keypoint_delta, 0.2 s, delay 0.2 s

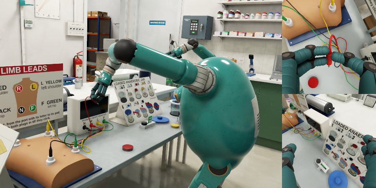R 137 140 1671, -85 50 -14, -16 0 99, 126, tips 0 -75 146, 12 74 147, -12 74 147. L -214 310 1216, -43 87 -25, -48 2 88, 4, tips 0 12 130, 12 -8 130, -12 -10 132. Base. Camera 558, 1 21 98, 100 -6 0

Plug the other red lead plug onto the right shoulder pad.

R500500500 L442492448463470481458471489t500487491i500509495m500512493 B500500500
